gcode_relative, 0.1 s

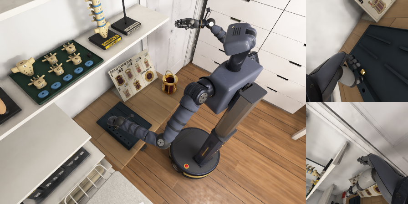R 600 -123 1340, 1 100 -4, 100 -1 -9, 96, tips 15 -12 123, 21 106 124, 4 106 125, -13 107 122, -28 104 102. L 398 630 875, -1 17 -99, -100 -3 0, 31, tips 14 -24 124, 24 -70 125, 7 -70 125, -10 -40 66, -21 -40 59. Base. Camera -257 742 2058, 47 -33 -82, -57 -82 0

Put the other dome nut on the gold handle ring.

T2 G91 G1 X-0.8 Y0.4 Z-7.3 A0.0 B0.0 C0.0 S31.2
